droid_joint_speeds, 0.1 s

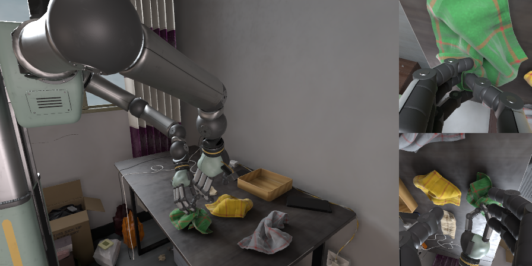R joints 91 79 -112 116 -51 -1 -65, 459 -339 933, 21 30 -93, -96 -11 -26, 59, tips 0 -39 145, 23 37 147, 0 38 147, -23 38 147. L joints 57 4 -95 72 -44 -6 -24, 426 -194 786, -11 -56 -82, 97 11 -20, 0, tips 0 8 145, 23 1 144, 0 -9 149, -23 6 143. Torso joints 812. Base. Camera 146 -873 1255, 43 87 -23, 89 -45 -4

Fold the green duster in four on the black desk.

[-0.04, 0.03, -0.01, -0.14, 0.06, 0.22, -0.14, 0.53, 0.000, 0.000, 0.000, 0.000, 0.000, 0.000, 0.000, 0.000, 0.000, 0.000, 0.000, 0.000, 0.21, 0.04, -0.04, 0.32, -0.18, -0.20, 0.25, 1.00, 0.000, 0.000, 0.000, 0.000, 0.000, 0.000, 0.000, 0.000, 0.000, 0.000, 0.000, 0.000, 0.009, 0.000, 0.000, 0.00]
